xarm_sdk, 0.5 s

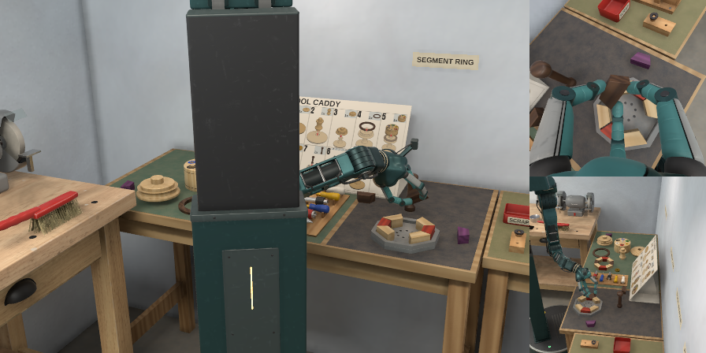R 203 -448 122, 18 -68 -71, -85 25 -45, 34, tips 0 -29 153, 20 12 152, -20 12 152. Base. Camera -1321 22 760, 94 -4 -35, -6 -100 -2
arm.set_servo_cartesian([203.4, -448.2, 121.5, -147.7, -32.2, -125.2])
arm.set_gripper_position(194)
arm.move_thumb(0.0, -29.0, 152.9)
arm.move_index(20.4, 11.8, 152.3)
arm.move_middle(-20.0, 11.5, 152.4)
base.move(0.0, 0.0, 0.0)

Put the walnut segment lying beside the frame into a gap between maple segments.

arm.set_servo_cartesian([138.5, -404.4, 104.3, -166.7, -18.4, -118.6])
arm.set_gripper_position(109)
arm.move_thumb(0.0, -22.5, 151.0)
arm.move_index(19.0, 7.8, 151.4)
arm.move_middle(-17.9, 8.0, 150.9)
base.move(0.1, 0.0, 0.0)
